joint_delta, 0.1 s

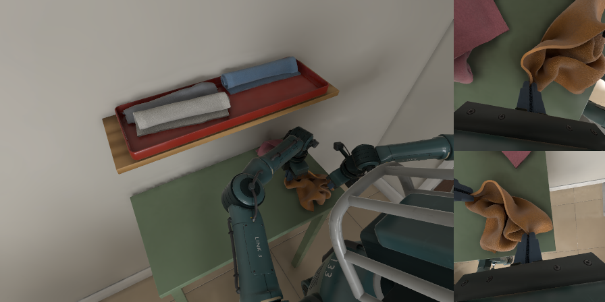R joints 120 66 -121 135 -97 73 63, 372 -247 53, 25 1 -97, 8 -100 1, 3. L joints 102 -13 -107 59 108 -78 -27, 475 -136 45, 4 -2 -100, -99 11 -4, 3. Torso joints 250. Base. Camera 53 316 836, 60 -29 -75, -44 -90 -1

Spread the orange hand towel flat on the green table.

R531488532466600538394501 L559546504605508521552501 B500500500
